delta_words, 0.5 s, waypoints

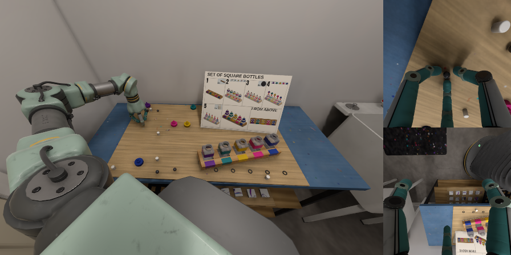R 521 278 -42, 0 100 0, -84 0 54, 142, tips 0 -82 147, 71 41 147, -71 41 147. L -297 531 548, 0 100 0, 52 0 85, 27, tips 0 22 146, 19 -11 146, -19 -11 146. Base. Head 32 47. Camera 557, 0 73 68, 100 0 0

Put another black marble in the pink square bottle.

R right 0 L close 17t500491500i492504500m508504500 B500500500
